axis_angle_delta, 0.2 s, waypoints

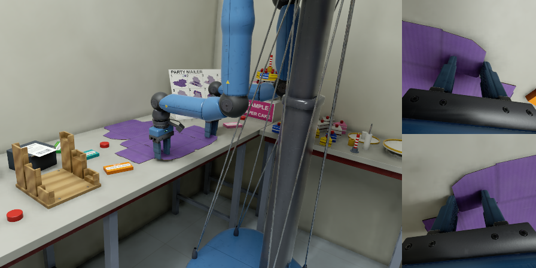R 344 -145 24, 0 8 -100, 4 100 8, 43. L 357 201 24, 0 -8 -100, 4 100 -8, 43. Camera -442 1144 559, 51 -79 -34, -82 -56 6

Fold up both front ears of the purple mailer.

right position: 0.1 1.0 2.4; rotation: 1.00 -0.07 0.01 1.4; gripper: 4.2
left position: 0.0 -0.9 2.3; rotation: -1.00 0.06 0.00 1.4; gripper: 4.2
